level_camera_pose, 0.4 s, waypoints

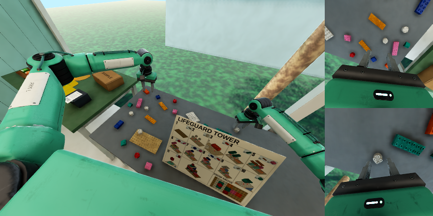R 506 616 386, 1 100 0, -100 1 -1, 48. L -93 452 572, 1 100 0, -97 1 26, 48. Base. Head 15 48. Camera 669, 0 74 67, 100 0 0
R627654347501600500400501499048 L477613393501600500403501526048 B500500500 E500500

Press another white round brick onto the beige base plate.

L467653397500600500403500526048 E499500
